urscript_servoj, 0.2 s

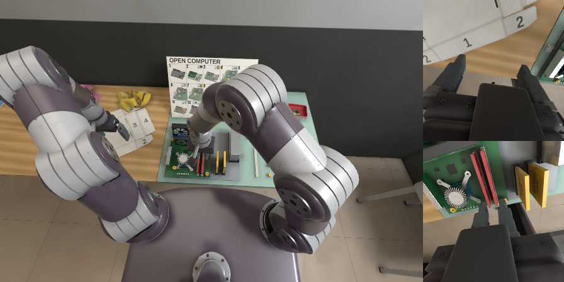R joints -44 19 37 98 1 25 47, 314 58 127, 0 1 -100, -7 -100 -1, 21. L joints 37 23 30 94 0 32 -38, 369 425 152, 1 0 -100, 0 -100 0, 94. Torso joints 805. Base. Camera 7 6 807, 48 2 -88, 5 -100 0
servoj([-0.7648, 0.3386, 0.6441, 1.7177, 0.0200, 0.4348, 0.8122]) # right
rq_move(197) # right
servoj([0.6532, 0.4071, 0.5199, 1.6442, 0.0033, 0.5634, -0.6560]) # left
rq_move(0) # left
set_torso([0.805])
set_base([0.000, 0.000, 0.0000])

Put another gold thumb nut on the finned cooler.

servoj([-0.6193, 0.2656, 0.6741, 1.8084, -0.0003, 0.3969, 0.4065]) # right
rq_move(183) # right
servoj([0.6530, 0.4066, 0.5202, 1.6447, 0.0022, 0.5624, -0.6548]) # left
